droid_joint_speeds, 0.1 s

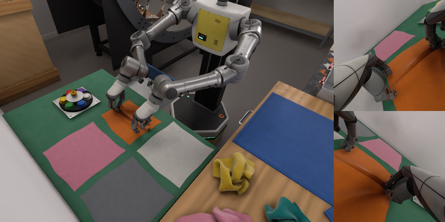R joints 66 24 -56 69 34 -70 57, 836 -72 837, 4 0 -100, 100 -1 4, 0, tips 19 52 131, 28 62 136, 7 58 134, -11 46 60. L joints 80 35 -72 49 -110 52 -150, 844 121 853, 0 0 -100, -99 10 0, 48, tips 14 -20 134, 26 -84 135, 7 -85 135, -11 -43 71. Torso joints 627. Base. Camera 1260 582 1593, -55 -43 -71, -65 75 6

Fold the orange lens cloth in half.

[0.00, 0.00, 0.00, 0.00, 0.00, 0.00, 0.00, 1.00, 0.000, 0.000, 0.000, 0.000, 0.000, 0.000, 0.000, 0.000, 0.000, 0.000, 0.000, 0.000, -0.03, -0.06, 0.00, -0.11, 0.00, -0.06, -0.06, 0.50, 0.000, 0.000, 0.000, 0.000, 0.000, 0.000, 0.000, 0.000, 0.000, 0.000, 0.000, 0.000, 0.000, 0.000, 0.000, 0.00]
